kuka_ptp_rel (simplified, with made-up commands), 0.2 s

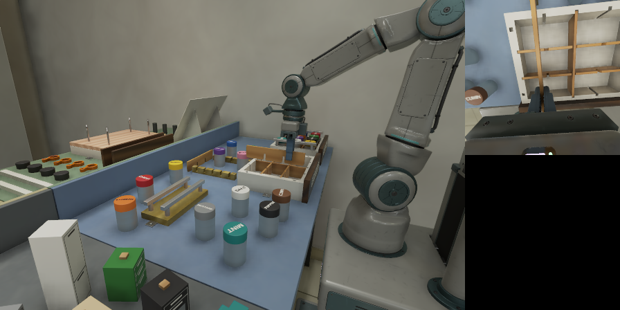R joints -16 -15 -33 133 -9 59 -10, 316 -106 121, 0 0 -100, -2 -100 0, 5. Torso joints 367. Base. Camera 181 673 363, 38 -87 -30, -91 -41 2

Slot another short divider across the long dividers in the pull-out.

PTP_REL {A1 0.64, A2 1.92, A3 -2.45, A4 1.78, A5 0.34, A6 -3.69, A7 -2.96}
GRIP(0.1)
